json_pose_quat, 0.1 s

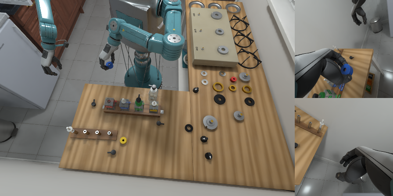R 629 -188 190, 0 0 -100, 100 4 0, 30, tips 15 24 125, 24 69 126, 6 69 125. L 449 71 223, 0 0 -100, -99 15 0, 32, tips 16 -24 124, 24 -71 125, 7 -72 125. Base. Camera 791 530 893, -37 -22 -90, -52 85 1
{"right": {"position": [0.629, -0.188, 0.190], "rotation": [0.001, 0.694, 0.720, 0.000], "gripper": 0.030, "thumb": [0.015, 0.024, 0.125], "index": [0.024, 0.069, 0.126], "middle": [0.006, 0.069, 0.125]}, "left": {"position": [0.449, 0.071, 0.223], "rotation": [0.000, -0.653, 0.758, 0.001], "gripper": 0.032, "thumb": [0.016, -0.024, 0.124], "index": [0.024, -0.071, 0.125], "middle": [0.007, -0.072, 0.125]}, "base": [0.000, 0.000, 0.000]}

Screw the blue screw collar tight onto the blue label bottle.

{"right": {"index": [0.024, 0.070, 0.126], "middle": [0.006, 0.070, 0.125]}, "left": {"gripper": 0.017, "thumb": [0.017, -0.048, 0.117], "index": [0.023, -0.059, 0.122], "middle": [0.006, -0.059, 0.121]}, "base": [0.004, 0.000, 0.010]}
